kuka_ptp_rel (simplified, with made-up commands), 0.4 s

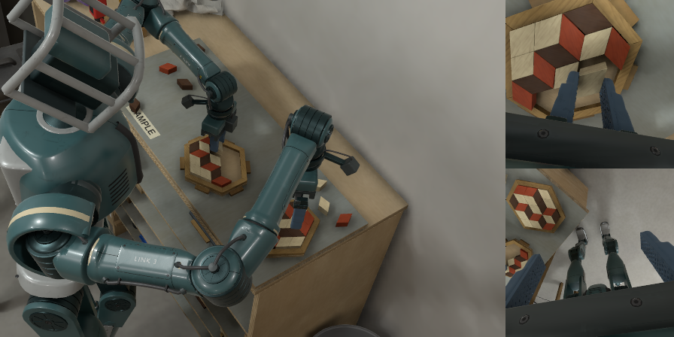R joints 104 19 -75 80 -80 111 -115, 476 -69 396, 0 0 -100, 0 -100 0, 110. L joints 23 78 -47 125 -113 79 21, 314 339 74, 0 1 -100, 40 92 1, 26. Torso joints 503. Base. Camera 319 -927 1527, 5 63 -77, 100 3 8

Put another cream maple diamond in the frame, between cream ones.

L: PTP_REL {A1 -0.63, A2 -1.38, A3 -0.84, A4 -1.67, A5 -1.79, A6 -0.62, A7 -0.90}
L: GRIP(21.2)
